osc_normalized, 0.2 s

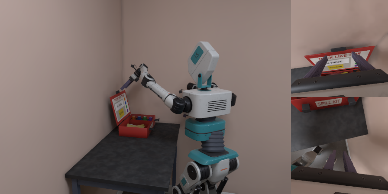R 328 -40 172, 21 3 -98, 50 -86 8, 29. L 695 385 387, 44 55 -71, 78 -62 0, 103. Base. Camera -1100 1051 669, 88 -43 -19, -44 -90 0

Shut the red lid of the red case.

[0.000, 0.000, 0.000, 0.000, 0.000, 0.000, 0.54, 0.068, 0.089, 0.026, 0.000, 0.000, 0.000, -0.60, 0.000, 0.000, 0.000]
